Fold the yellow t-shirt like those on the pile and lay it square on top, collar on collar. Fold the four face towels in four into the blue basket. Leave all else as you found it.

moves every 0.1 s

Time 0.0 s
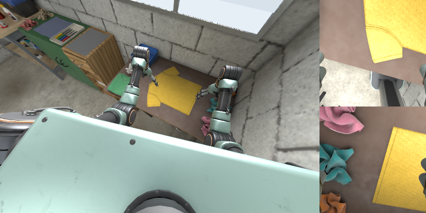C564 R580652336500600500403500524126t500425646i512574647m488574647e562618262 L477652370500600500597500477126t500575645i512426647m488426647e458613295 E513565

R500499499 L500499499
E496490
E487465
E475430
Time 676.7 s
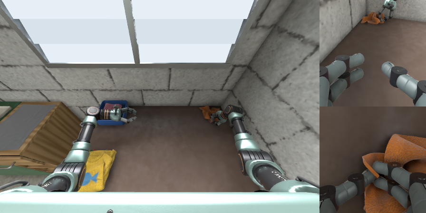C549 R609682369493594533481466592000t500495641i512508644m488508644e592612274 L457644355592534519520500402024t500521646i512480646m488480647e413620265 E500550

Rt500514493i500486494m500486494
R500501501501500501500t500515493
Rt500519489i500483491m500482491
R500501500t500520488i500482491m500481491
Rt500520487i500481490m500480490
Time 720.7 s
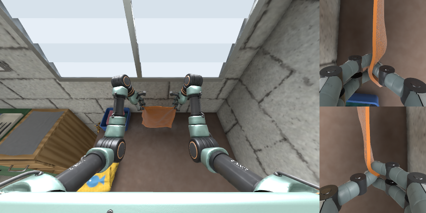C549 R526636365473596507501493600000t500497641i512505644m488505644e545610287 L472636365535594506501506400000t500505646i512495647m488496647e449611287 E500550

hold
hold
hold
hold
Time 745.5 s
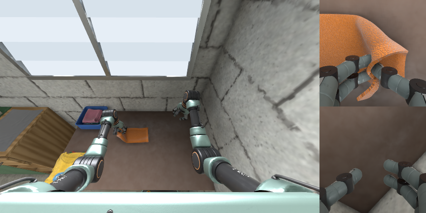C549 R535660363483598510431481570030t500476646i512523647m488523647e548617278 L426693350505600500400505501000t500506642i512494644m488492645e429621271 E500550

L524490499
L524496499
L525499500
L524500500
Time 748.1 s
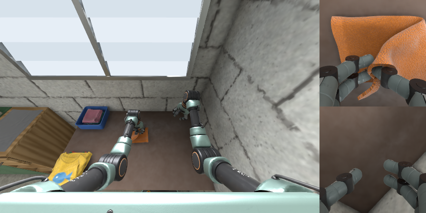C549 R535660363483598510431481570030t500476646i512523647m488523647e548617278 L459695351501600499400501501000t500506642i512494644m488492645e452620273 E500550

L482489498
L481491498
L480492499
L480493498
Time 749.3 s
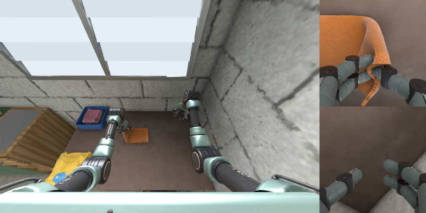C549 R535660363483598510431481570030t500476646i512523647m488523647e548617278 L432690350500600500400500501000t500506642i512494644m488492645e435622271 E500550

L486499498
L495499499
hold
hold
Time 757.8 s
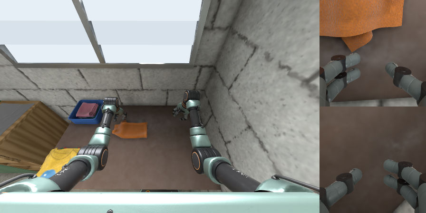C549 R535660363483598510431481570030t500476646i512523647m488523647e548617278 L421676373490597521401489500034t500526646i512475647m488475647e431616281 E500550

hold
L500506499
L501513498499499500500
L501517497
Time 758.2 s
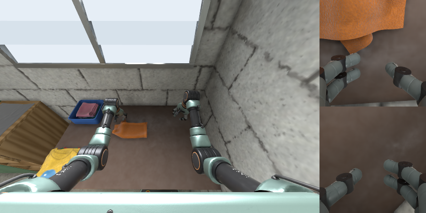C549 R535660363483598510431481570030t500476646i512523647m488523647e548617278 L421679373490597521401489500034t500526646i512475647m488475647e431616281 E500550

L501515498
L500509498
hold
hold
hold
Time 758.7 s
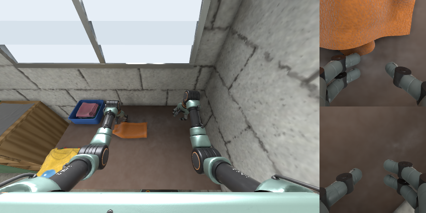C549 R535660363483598510431481570030t500476646i512523647m488523647e548617278 L421683373490597520401489499034t500526646i512475647m488475647e432615282 E500550

L501500499
L501501499
hold
L500500499
L500500499
hold
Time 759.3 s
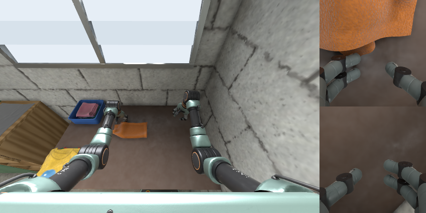C549 R535660363483598510431481570030t500476646i512523647m488523647e548617278 L421684373490597520401489500034t500526646i512475646m488475647e432615282 E500550

L500500498
hold
hold
L500500499
Li500499501
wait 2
L496500499
L492500500
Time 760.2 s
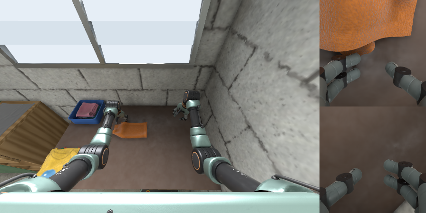C549 R535660363483598510431481570030t500476646i512523647m488523647e547617278 L421684373490597520401490499034t500526646i512475647m488475647e431615282 E500550

L489500501i500499500
L488501501i500502500
L488501501
L488501501i500506499
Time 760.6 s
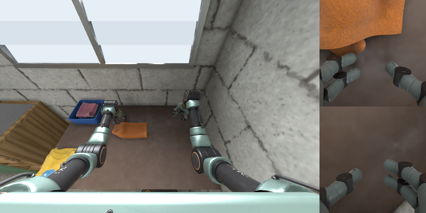C549 R535660363483598510431481570030t500476646i512523647m488523647e547617279 L417683374490597520400490500037t500526646i512469648m488475647e429614283 E500550

L487501501i500508499
L486500501i500509498
L487500501i500509499
L489500501i500509499
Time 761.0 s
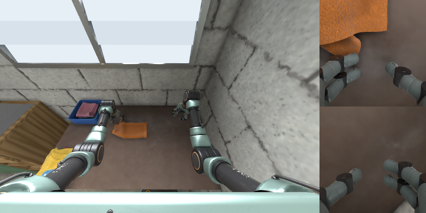C549 R535660363483598510431481570030t500476646i512523647m488523647e548617278 L412684374490597520401490499035t500526646i512474646m488475647e427613284 E500550

L490499501i500507499
L489499501
L489500501i500504499
L491499501i500499500
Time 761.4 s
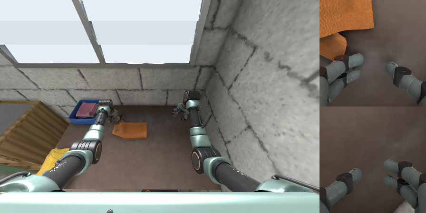C549 R535660363483598510431481570030t500476646i512523647m488523647e548617278 L408684375490597520401490499032t500526646i512480646m488475647e425611286 E500550

Li500496501
L499498499i500495501
hold
R501499499
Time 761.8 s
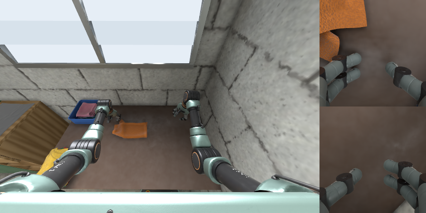C549 R535660363483598510431481570030t500476646i512523647m488523647e548617278 L406684376490597520401489499034t500526646i512476647m488475647e424611286 E500550

L501498499t500499500i500501500m500501500
L501493498500501498500i500501500
L501488497499502496500
L501486496499503496500
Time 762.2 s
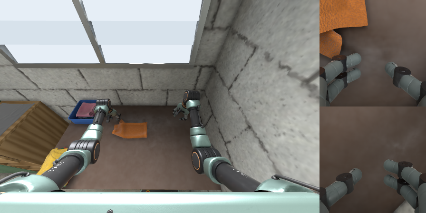C549 R535660363483598510431481570030t500476646i512523647m488523647e548617278 L407682375492598520400492501032t500525646i512476646m488476647e423611285 E500550

L504486496499504495500
L509490494498505493500t500495499i500503499m500503499
L514493493497506491500t500498500i500502500m500502500
L518496493496507490500t500494498i500504499m500504499
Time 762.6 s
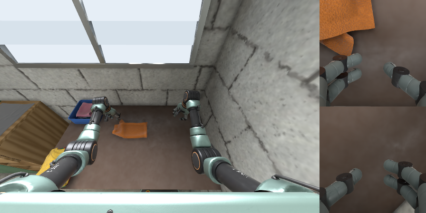C549 R535660363483598510431481570030t500476646i512523647m488523647e548617278 L410678373503598517400502508028t500523645i512478646m488478646e421611285 E500550

L519496493496508489500t500501500i500499500m500499500
L520496492495508489500t500501500i500500501m500500501
L518498492496507490500t500502501i500499501m500499501
L511504496498504494500
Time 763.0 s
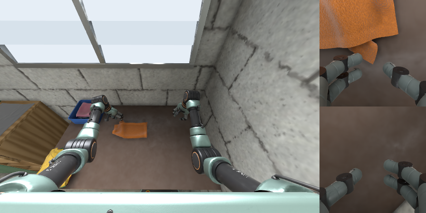C549 R535660363483598510431481570030t500476646i512523647m488523647e548617278 L418677370519598510403517518028t500523645i512478647m488478647e420609286 E500550

L504511497
L502514499
L501514499
L500508499
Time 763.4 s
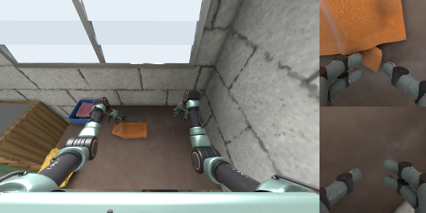C549 R535660363483598510431481570030t500476646i512523647m488523647e548617278 L419683370521597509404519519028t500523645i512478647m488478647e421608288 E500550

hold
L500499499500500500500
hold
hold
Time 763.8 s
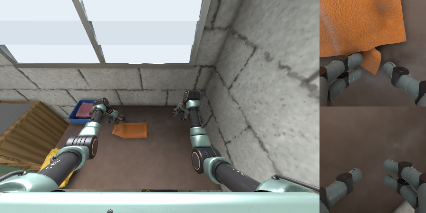C549 R535660363483598510431481570030t500476646i512523647m488523647e548617278 L419684370521597509404519519028t500523645i512478647m488478647e421608289 E500550

L501499498
hold
L501500498
L501501498
L501501499
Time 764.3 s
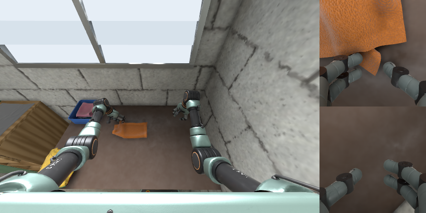C549 R535660363483598510431481570030t500476646i512523647m488523647e548617278 L419684370521597509404519519028t500523645i512478647m488478647e421608289 E500550

L501502499
hold
hold
Lt500501501
hold
Lt500502501
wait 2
L502502498t500499500i500502499m500502499
L503502498500500497500t500494498i500506498m500506498
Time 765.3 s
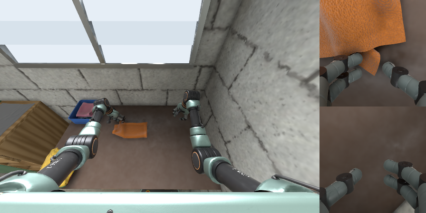C549 R535660363483598510431481570030t500476646i512523647m488523647e548617279 L419684371521597509404519519027t500522645i512478647m488478647e421607289 E500550

L503502498499500496500t500488496i500511497m500511497
L504502498499501495500t500479491i500516494m500516494
L504500498499501495500t500480491i500516494m500516494
L503499498500500496500t500479489i500519492m500518492
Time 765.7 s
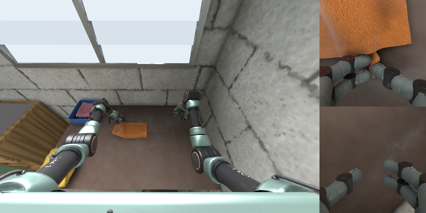C549 R535660363483598510431481570030t500476646i512523647m488523647e548617278 L420685370527596507405525519000t500506639i512490643m488492642e421606291 E500550

L502499498500500496500t500490496i500512496m500510497
L502501497499500496500t500495500i500507499m500505500
L502500498499500496500t500499501i500503500m500501501
L503501498499500496500i500504500
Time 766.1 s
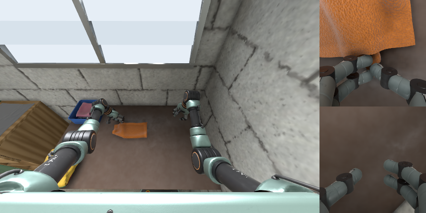C549 R535660363483598510431481570030t500476646i512523647m488523647e548617278 L421686370532595506407530519000t500505640i512492644m488494643e420603293 E500550

Lt500493498i500508498m500505499
Lt500491496i500509497m500507497
Lt500487494i500513495m500511496
Lt500483491i500516493m500513494
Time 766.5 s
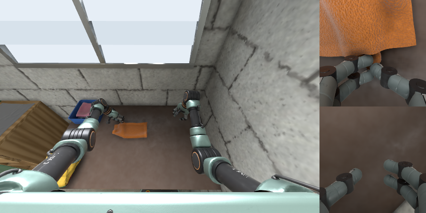C549 R535660363483598510431481570030t500476646i512523647m488523647e548617278 L421686370534594506407532519000t500505641i512493644m488496643e420602294 E500550

L503502497t500480488i500518491m500515492
Lt500479487i500520490m500515492
hold
L501501498
Li500518491
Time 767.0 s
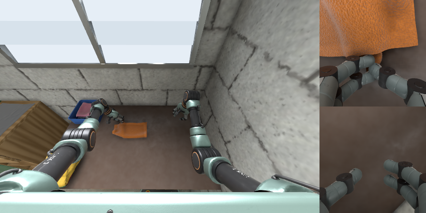C549 R535660363483598510431481570030t500476646i512523647m488523647e548617279 L421686370534594506407532519000t500503641i512495643m488498642e420602295 E500550

L501502497m500514493
hold
Lt500480487
Li500518491
Lm500514492
Lt500479487
hold
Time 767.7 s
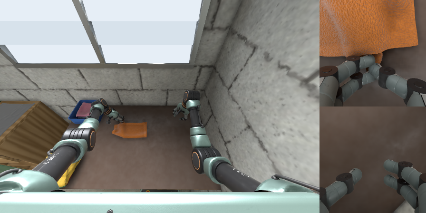C549 R535660363483598510431481570030t500476646i512523647m488523647e548617279 L421686370534594506407532519000t500503641i512495644m488499643e420602295 E500550

L500497499501499501500
L500495499501498503500t500479486i500519491m500515492
L501492498502498505500
L501489499503498506500t500481487i500517491m500514493
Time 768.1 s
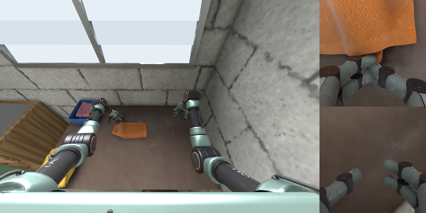C549 R535660363483598510431481570030t500476646i512523647m488523647e548617278 L421683370529595508405528517000t500503642i512497644m488499643e420606290 E500550

L500486499502497506500t500484490i500513493m500511495
L499483500501496507500t500498497i500500498m500498499
L498481500501495508500t500515503i500485502m500484503
L498482500501494508500t500521504i500480503m500478504
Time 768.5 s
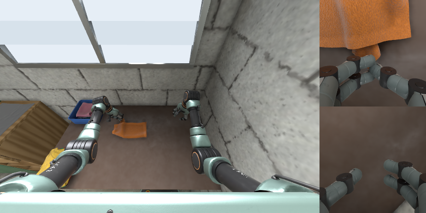C549 R535660363483598510431481570030t500476646i512523647m488523647e548617278 L420677371519598512402517511000t500508642i512492644m488492644e421610285 E500550

L498482500501494508500t500521504i500481503m500480504
L498482500501495508500t500512502i500489502
L498484500501496507500
Lt500501500m500499500
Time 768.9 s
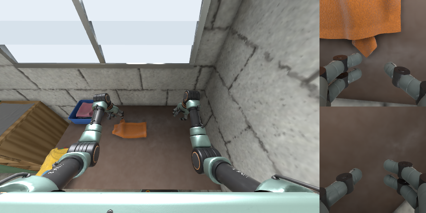C549 R535660363483598510431481570030t500476646i512523647m488523647e548617278 L419671371508599514400507505030t500524645i512477647m488477647e423613283 E500550

hold
hold
hold
L506505499498499502500t500508500i500491500m500491500
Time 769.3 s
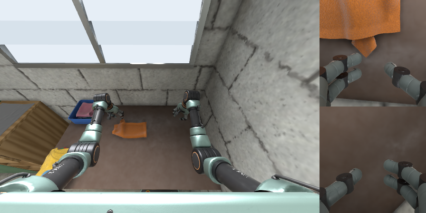C549 R535660363483598510431481570030t500476646i512523647m488523647e548617278 L419671371507599514400507505030t500524645i512477647m488477647e423613283 E500550

L512512499496498504500t500513500i500487500m500487500
L515515499495498505500
L514514500495498505500
L509513499
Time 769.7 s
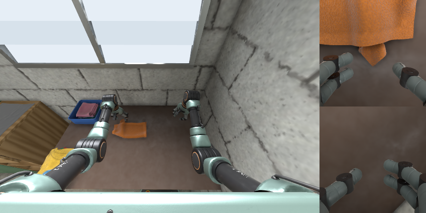C549 R535660363483598510431481570030t500476646i512523647m488523647e547617278 L424678371501600507400501501055t500537645i512465647m488465647e429611287 E500550

L504512498499499501500
L501512498
L501510499
L501506499
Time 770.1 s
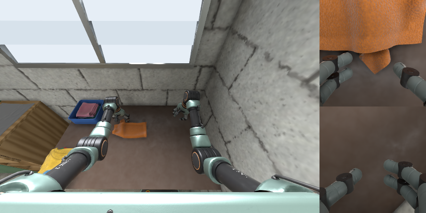C549 R535660363483598510431481570030t500476646i512523647m488523647e548617278 L425683371501600506400501501056t500537645i512464647m488464647e431610289 E500550

hold
hold
hold
L500500498
L499502498500500501500
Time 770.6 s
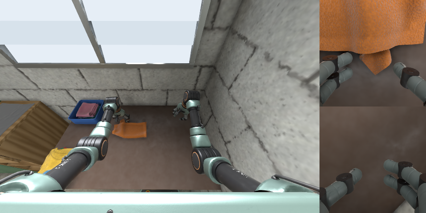C549 R535660363483598510431481570030t500476646i512523647m488523647e548617278 L425683371500600507400500501056t500537645i512464647m488464647e431610289 E500550

L498504498
L497502499
L495500499501500500500
L495499499
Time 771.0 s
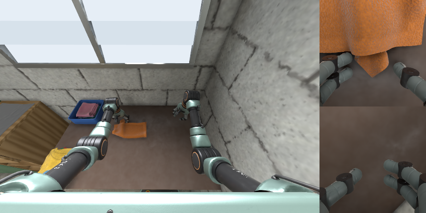C549 R535660363483598510431481570030t500476646i512523647m488523647e548617278 L423685371500600507400500501056t500537645i512464647m488464647e430610289 E500550

L494499498
L494498499
L494498499
L495498499
